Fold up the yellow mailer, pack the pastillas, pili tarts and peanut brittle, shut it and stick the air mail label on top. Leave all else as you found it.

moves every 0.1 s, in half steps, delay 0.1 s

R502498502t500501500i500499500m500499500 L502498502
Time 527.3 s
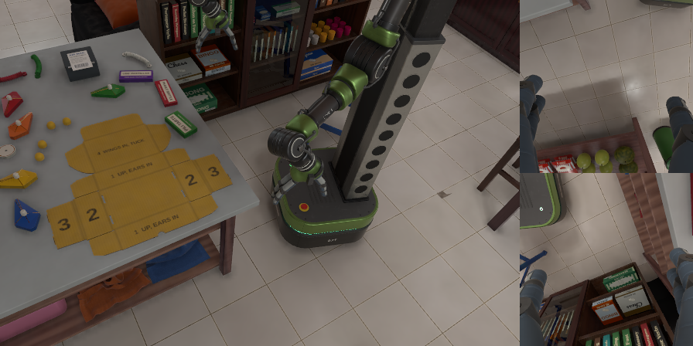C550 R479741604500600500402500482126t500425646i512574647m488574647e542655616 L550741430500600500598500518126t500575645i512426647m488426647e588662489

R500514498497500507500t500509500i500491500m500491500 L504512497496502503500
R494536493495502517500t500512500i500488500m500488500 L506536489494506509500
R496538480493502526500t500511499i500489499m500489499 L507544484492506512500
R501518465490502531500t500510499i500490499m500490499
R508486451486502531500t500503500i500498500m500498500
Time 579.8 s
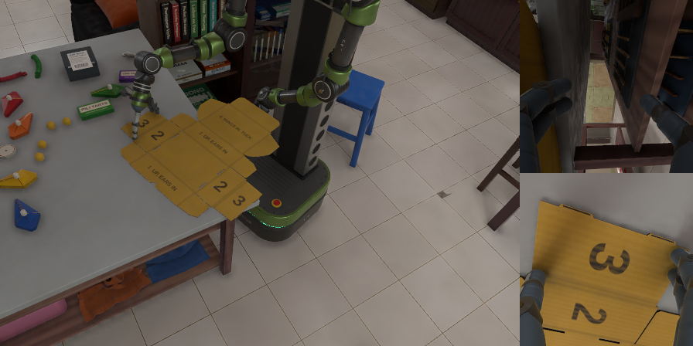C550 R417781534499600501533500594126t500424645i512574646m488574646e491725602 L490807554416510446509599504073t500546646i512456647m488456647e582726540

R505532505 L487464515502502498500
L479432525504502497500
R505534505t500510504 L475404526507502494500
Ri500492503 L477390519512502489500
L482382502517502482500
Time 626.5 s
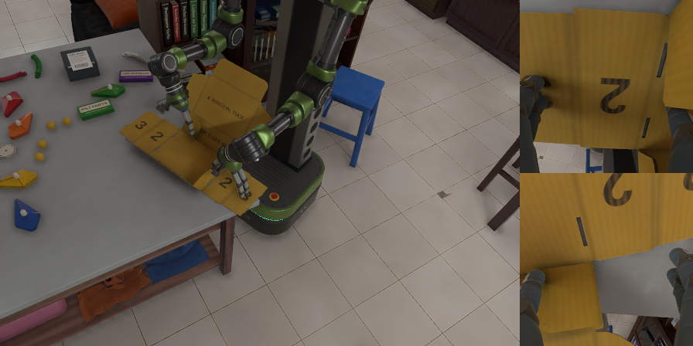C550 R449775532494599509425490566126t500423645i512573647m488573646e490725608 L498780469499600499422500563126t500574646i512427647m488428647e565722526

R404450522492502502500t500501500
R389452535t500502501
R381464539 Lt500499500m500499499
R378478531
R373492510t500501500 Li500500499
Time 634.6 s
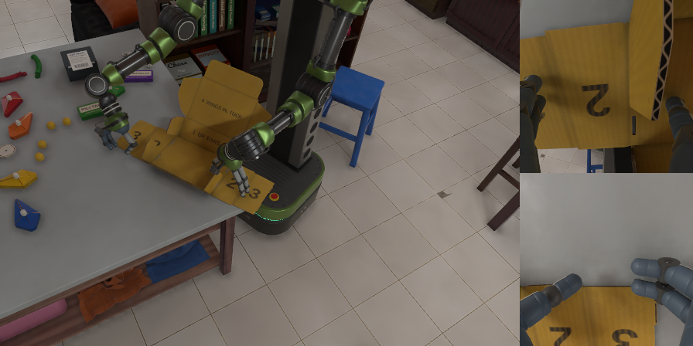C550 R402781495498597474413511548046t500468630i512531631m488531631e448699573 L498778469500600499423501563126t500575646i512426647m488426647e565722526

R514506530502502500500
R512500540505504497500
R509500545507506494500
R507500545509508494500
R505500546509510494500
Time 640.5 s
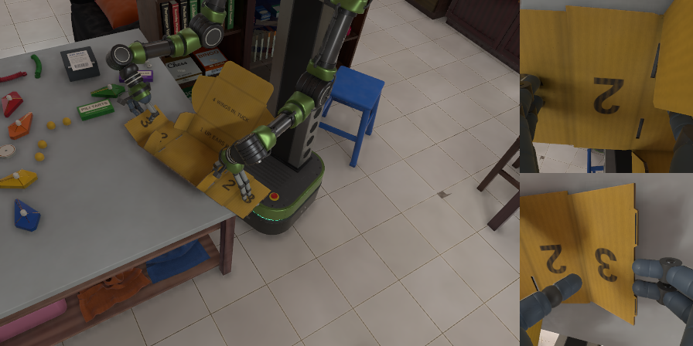C550 R420771531507600494422509562045t500468630i512530629m488530628e471720597 L499781468499600499423500564126t500574646i512424646m488424646e565721525

R537486472i500490499m500490499 Lm500509503
Ri500495502m500495502 Lm500509503
Ri500500503m500500503 Lt500494503m500509504
Ri500504505m500504505 Li500510504m500509504
Ri500507506m500507506
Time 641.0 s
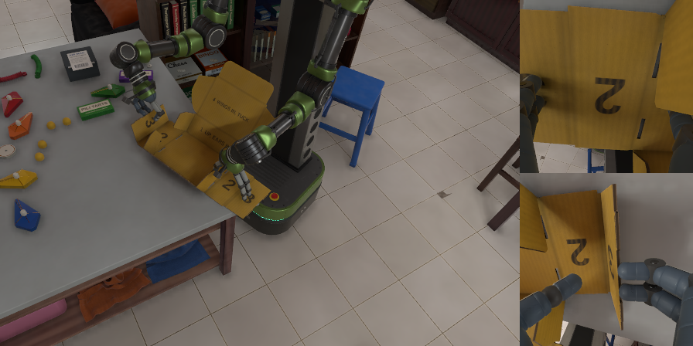C550 R425767527507600494422510562034t500468630i512519625m488519625e472720597 L499781467500600499423501564126t500575645i512425647m488425646e565722525

Ri500509506m500509506 Li500510503m500510503
Ri500510506m500510506
Ri500509505m500509505
Ri500507504m500507504
Lt500493502
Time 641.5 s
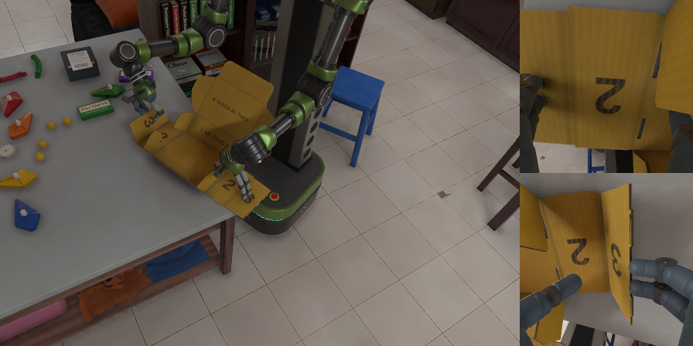C550 R425766527507600494422510562046t500468630i512531631m488531631e472720597 L499781467500600499423501564126t500576646i512426646m488425646e565722525

hold
Ri500497501m500497501
Ri500495500m500495500 Lm500511504
R505508497t500495504i500499504m500499504
R500482500494500491500t500493508i500501508m500500508
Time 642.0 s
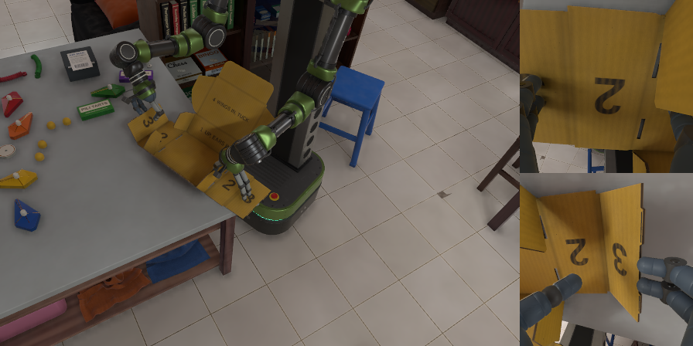C550 R424767527507600494422509562052t500468630i512537633m488537633e472720597 L499781467500600499423501564126t500575645i512425646m488425646e565722525

R491456506489500484500i500501509m500501509 Lt500493503i500511504
R470468523483500479500m500498506 Lm500512504
R447500540483500477500i500498501m500498501
R443552542481500475500i500498498m500498498
R454586534480500473500i500499497m500499497
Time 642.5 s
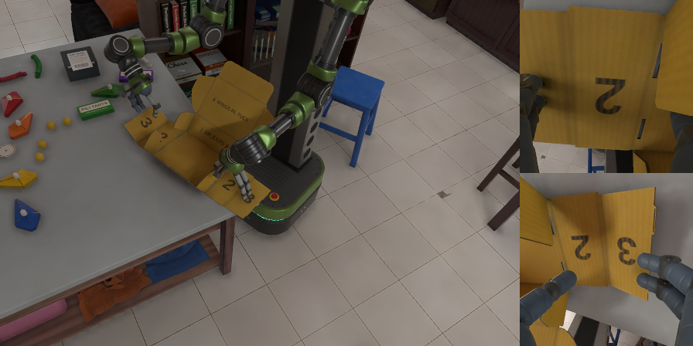C550 R421763531517598487423522560061t500461638i512539641m488538641e467719598 L499781467500600499423501564126t500576645i512426647m488426646e565722525

R486592511481500475500 Lt500492504
R518574486484500481500
R548546464489500488500
R567522447494500493500 Lm500512504
R572498442
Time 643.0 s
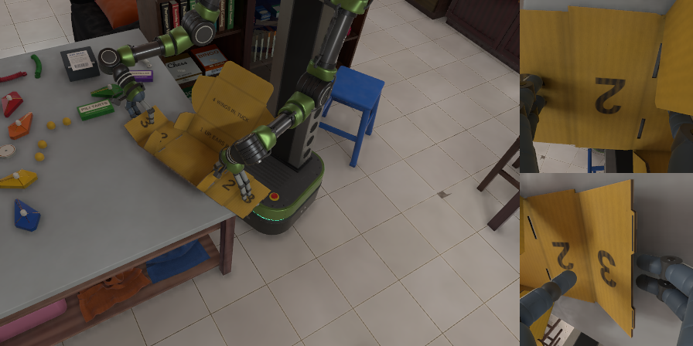C550 R421777530530592476427538557060t500461638i512538639m488538639e464718597 L499781467500600499423501564126t500576646i512426646m488426646e565722525

R570478443500500500500 Lt500492503
R561454451503500505500
R554436456506500509500 Li500511504m500512505
R553428458511500512500 Lt500492503m500513505
R556426454511500514500i500497500
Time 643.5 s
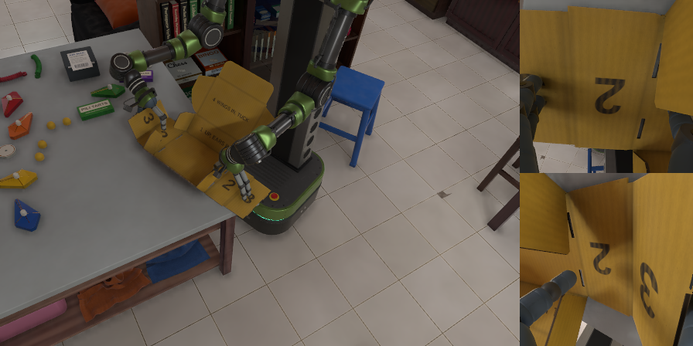C550 R432772522529593477427537557062t500461638i512540639m488540639e470720597 L499781467500600499423501564126t500575646i512425646m488425646e565722525

R563436448513500516500m500496500
R570446443514500518500i500495500
R575460439517500521500m500495500
R577472437519500523500i500495500
R561484451516500519500 Li500511503
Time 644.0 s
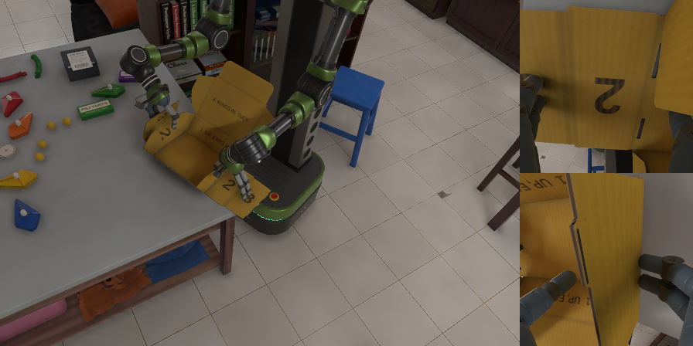C550 R443760513518597486423523560061t500461638i512539639m488539639e476721595 L499781467500600499423501564126t500575646i512426647m488426647e565722525

Rm500497499 Lm500513504
hold
Ri500498499
Rm500499500
Li500510503
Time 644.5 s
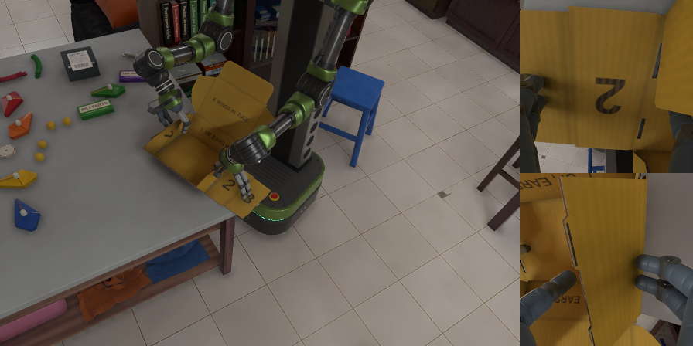C550 R450758507510599493422512561058t500461638i512537639m488536638e479721592 L499781467500600499423501564126t500575645i512427647m488426647e565722525

Ri500499500m500501500
Ri500501500 Li500509503m500513503
R498502498
R497504496m500501500
R497506496
Rm500501501 Lt500491503i500509504m500512504
hold
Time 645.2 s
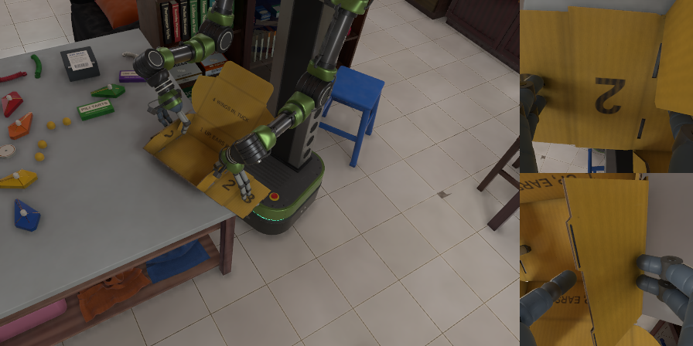C550 R450758507510599493422512561060t500461638i512538638m488538638e479721591 L499781467500600499423501564126t500575645i512427647m488427646e565722525

hold
Ri500499501 Li500509503
hold
R488496509497502496500m500499500 Lm500511504
R456484536489508486500
R425470562479516476500t500507492i500499500m500493492 Li500508503
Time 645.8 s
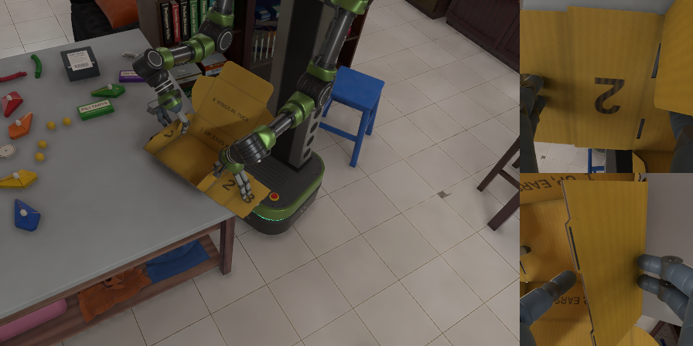C550 R450758507510599492422513562060t500461638i512538639m488539639e479721591 L499781468500600499423501564126t500575645i512426647m488427647e565722525

R402464581471520469500t500512492m500488492 Lt500492504
R390466592469522468500t500511494m500496498 L505520505499498496500
R387480597469522468500t500509498m500505504 L513490503502494500500
R385492597469520470500t500511499i500501500 L519458502504490501500m500510504
R386500599470520472500t500503498i500497499m500498497 L524426499505486505500
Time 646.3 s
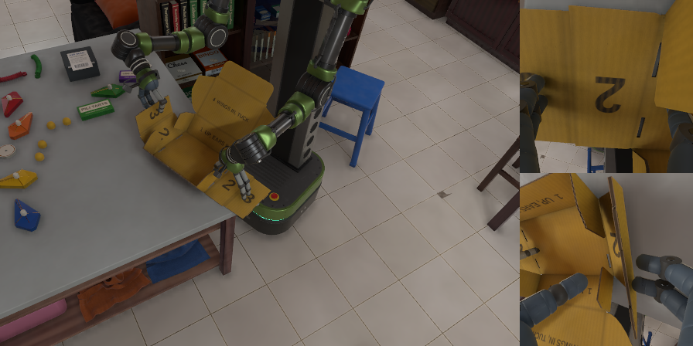C550 R429752524528591470437541566043t500477630i512538639m488535637e473722601 L500780468500600500422500562122t500571648i512431649m488433649e566722526

R400512590468520474500t500502500i500499498m500499498 L524396497504486509500t500497501i500501500m500502501
R430538566470516475500t500505500i500491492m500492495 L522378499503484516500t500505498i500495498m500493498
R466570532471512477500t500504501i500489493m500490497 L516380501504482518500t500507497i500493498m500491497
R499600496475506479500t500505500i500490495 L507404503511478516500t500506497i500494498m500492497
R518606478478504482500i500491498m500490499 L499434504519474512500
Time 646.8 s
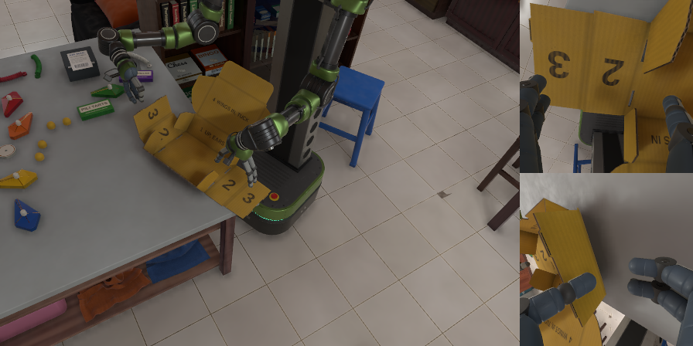C550 R416760534539577450453563561026t500482630i512526631m488525631e466720605 L503759467491600502416491553126t500574646i512427648m488428648e569723528

R520578478i500488499m500494499 L495464505529472510500
R514544487i500495500m500494500 L495480503537472509500
Ri500495500m500495500 L496488503540470508500
Rt500504498i500498499m500497499 L496492503540470506500
Rt500510495i500493497m500494497 L496494503540470506500
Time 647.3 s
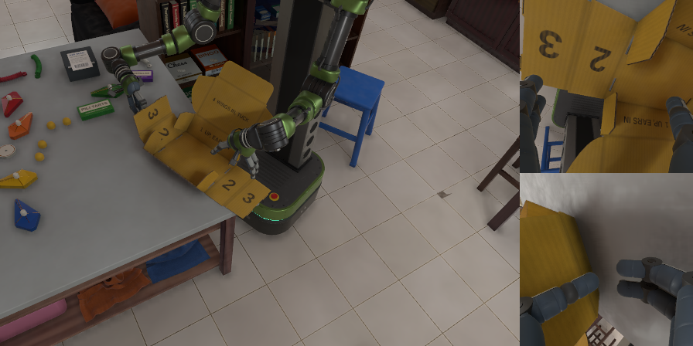C550 R419770531543572445456569557014t500485629i512517630m488516631e464719604 L502754468483596522408477533126t500575645i512426647m488426647e569722524

Rt500499500i500498500m500498500 L496496503540470506500
Rt500496502 L496498503542470506500
L495498503542470506500
L495498505540470506500
L495498505540470506500
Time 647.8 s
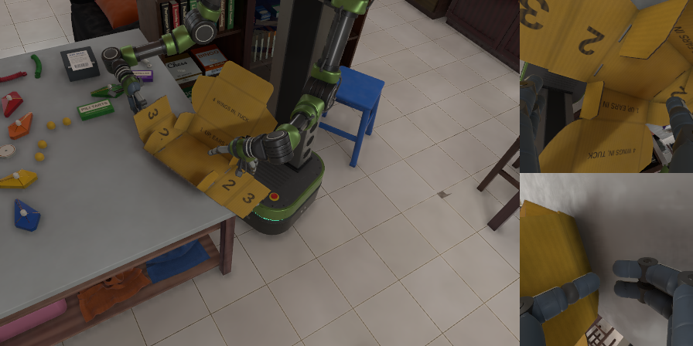C550 R419770531542572445456569557012t500485629i512514630m488514630e465720604 L501753469475588541406468509126t500575645i512426647m488426647e570722522

L495498507540470506500
L493498507540470508500
L493500507542470508500
L493500507540470506500
L493500507540470506500
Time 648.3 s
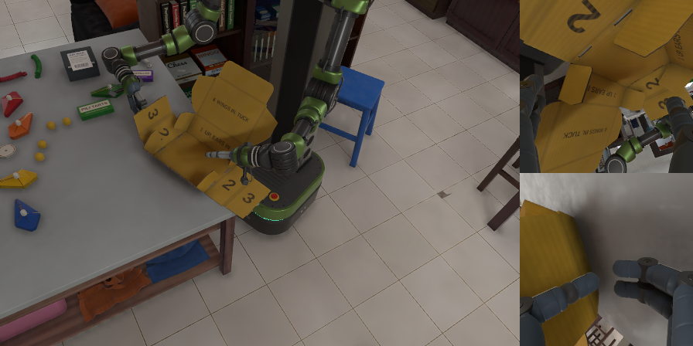C550 R419770531542572445456569557012t500485629i512514630m488514631e465720604 L499753471461573556408465482126t500575645i512426647m488426647e571722522

L495500507540470506500
L495500507542470506500
L494500509542470506500
L494500509540470506500
L494500509540470506500
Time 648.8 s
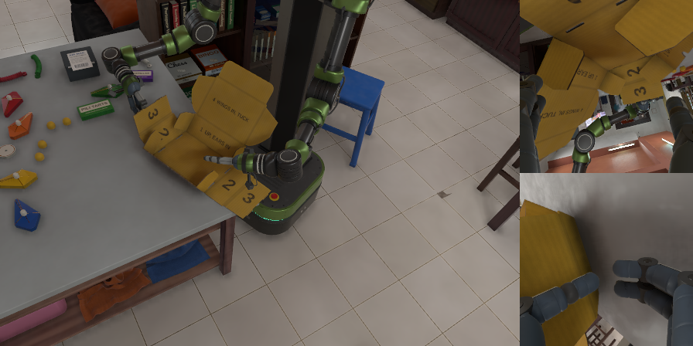C550 R419770531542572445456569557012t500485629i512514630m488514631e465720604 L497752472447555565415471455126t500575645i512426647m488426647e573723524

L494500509540470506500
L494500509540470508500
L494500509540470508500
L494500509542470506500
L494500509542470506500
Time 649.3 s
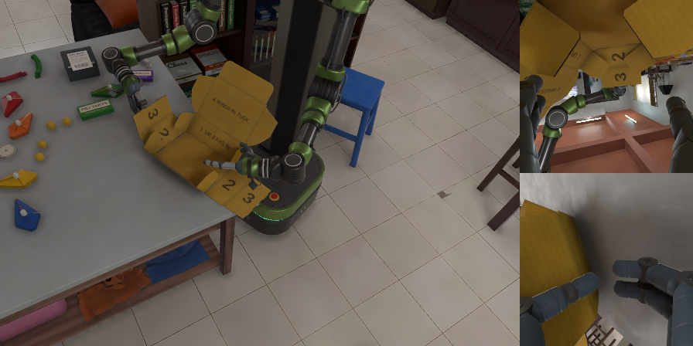C550 R419770531542572445456569557012t500485629i512514630m488514631e465719604 L495752474431533564429484432126t500575645i512426647m488426647e576724530

L494500509538474504500
L497500507526482505500
hold
hold
hold
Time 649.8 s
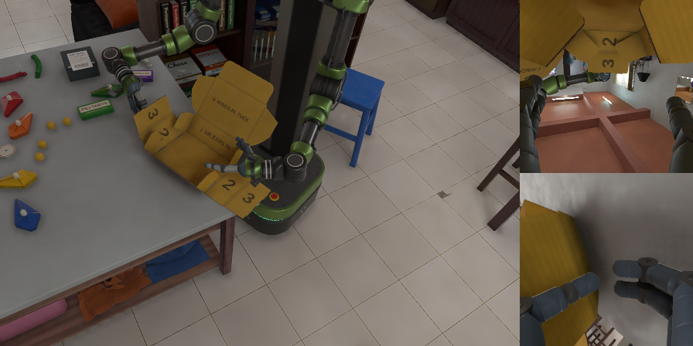C550 R419770531542572445456569557012t500485629i512514630m488514631e464719604 L494752475423521560438495422126t500575645i512426647m488426647e578725534

hold
hold
hold
R502496502
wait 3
R502498502
Lt500502499i500498499m500498499
Lt500510495i500490495m500490495
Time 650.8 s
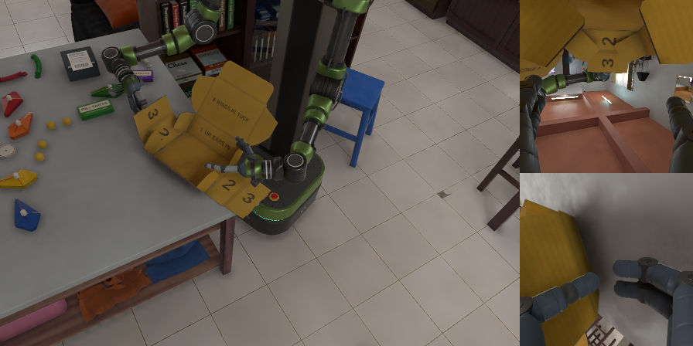C550 R419770531542572445456569557012t500485629i512514630m488514631e465720604 L494752475423520560438495422126t500575645i512426647m488426647e578725535

R502498502 Lt500520488i500480488m500480488
Lt500523484i500476484m500476484
Lt500518486i500481486m500481486
hold
hold
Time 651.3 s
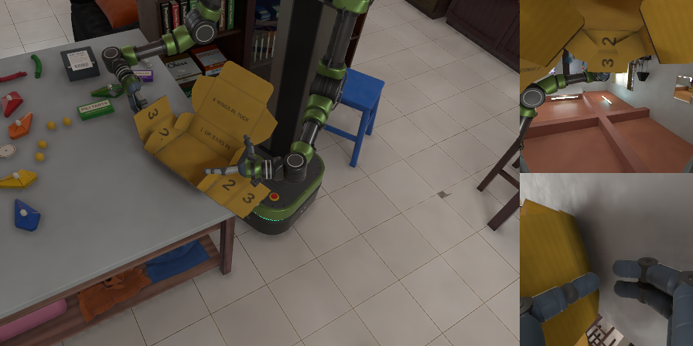C550 R419770531542572445456569557012t500485629i512514630m488514631e465720604 L494752475423520560438495422126t500601628i512399630m488400630e578725535

hold
L500500502
L494506509504500499500
L485512515510500500500
L480518521514500499500
L476520523516498501500
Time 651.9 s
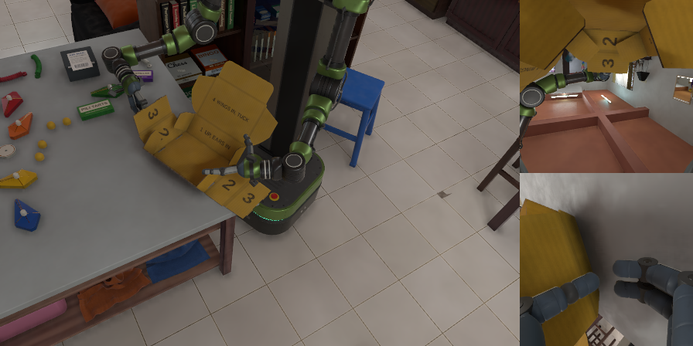C550 R419770531542572445456569557012t500485629i512514630m488514631e465720604 L493753476423519561438497422126t500601628i512399629m488400630e578725535

L476520523516498501500
L476522523516500501500
L483526518
L490532510508500500500
L497536505504500499500
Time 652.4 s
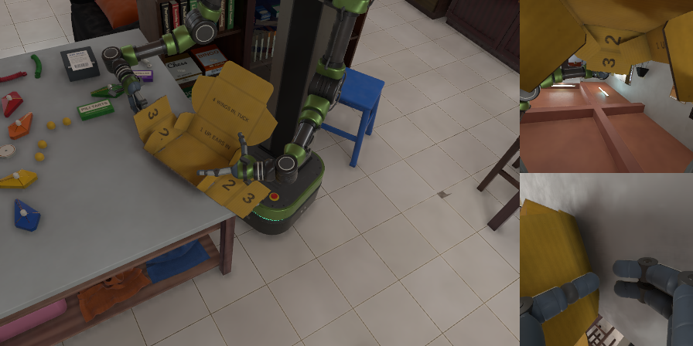C550 R419770531542572445456569557012t500485629i512514630m488514631e465720604 L488758480423512562438505422126t500601628i512399629m488400630e576725534

L500536502504500497500
L502526502
hold
Lt500503497
L500508502i500499499
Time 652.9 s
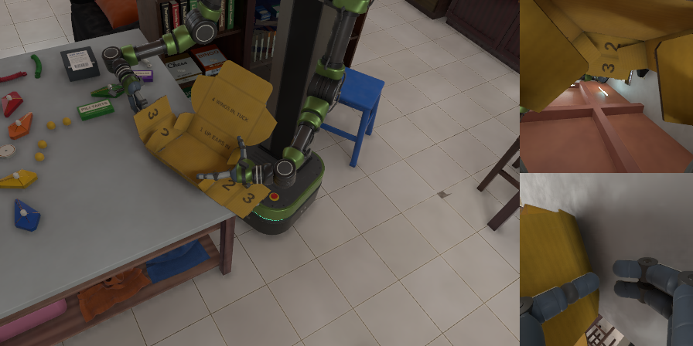C550 R419770531542572445456569557012t500485629i512514630m488514631e465720604 L488762480423513562438505422126t500601628i512398629m488400630e576725533

Lt500504497
hold
Lt500503497i500498499
Lt500501499
hold
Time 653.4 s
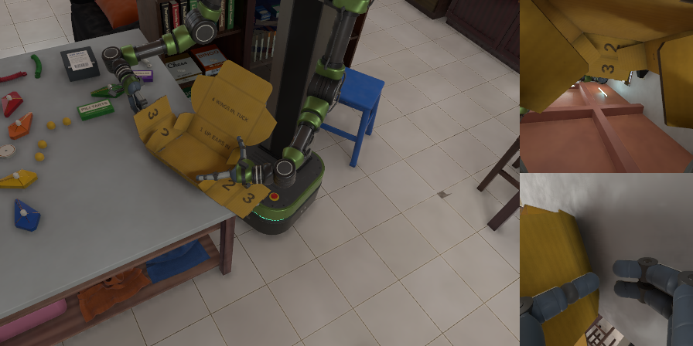C550 R419770531542572445456569557012t500485629i512514630m488514631e465720604 L488762480423513562438505422126t500604626i512395627m488400630e576725533

Lt500501499
Li500502501
Lt500499501i500503502
L504504499t500489508m500510506
L504504491506500499500t500486511m500513509
L505502485t500487509m500513508
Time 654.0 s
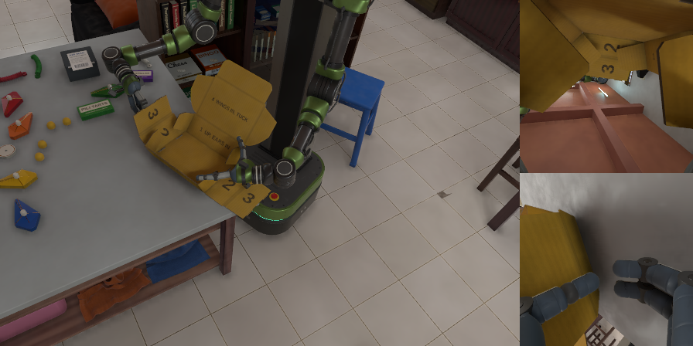C550 R419770531542572445456569557012t500485629i512514630m488514631e465720604 L488762480423513562438505422126t500603627i512398628m488402631e576725533

L506502480507500496500t500489507m500510507
L506502480t500491506m500513508
L507502484507500494500t500488508m500512508
L508504488t500489507m500513505
L507506493507500494500t500488506m500514503
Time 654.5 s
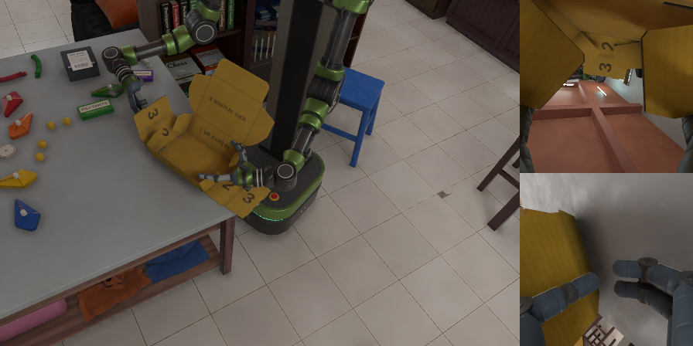C550 R419770531542572445456569557012t500485629i512514630m488514631e465720604 L489762476423513562438507422126t500584640i512398629m488421644e575724530

L505508497509500494500t500488503m500512501
L506508499t500489501m500511500
Lt500488500m500510500
L504508501t500489500m500503500
L502508502505500497500t500496500m500504500
